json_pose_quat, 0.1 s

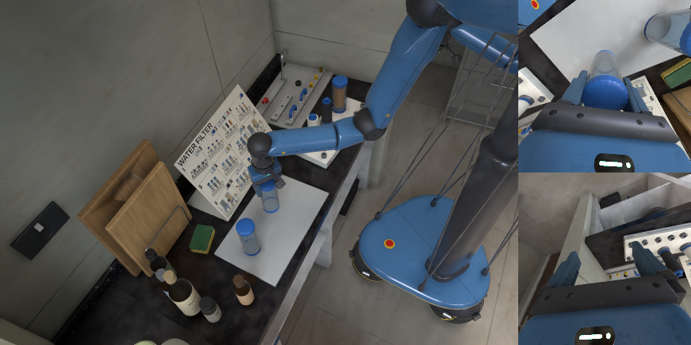R 355 -82 992, 27 13 -95, -43 90 0, 94. L 209 629 936, 4 0 -100, 7 100 0, 60. Base. Camera -513 856 1988, 59 -17 -79, -44 -89 -13
{"right": {"position": [0.355, -0.082, 0.992], "rotation": [0.147, -0.220, 0.964, 0.033], "gripper": 0.094}, "left": {"position": [0.209, 0.629, 0.936], "rotation": [0.022, 0.034, 0.999, 0.000], "gripper": 0.060}, "base": [0.000, 0.000, 0.000]}

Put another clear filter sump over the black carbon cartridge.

{"left": {"position": [0.242, 0.599, 0.959], "rotation": [0.050, 0.021, 0.999, -0.002], "gripper": 0.051}}
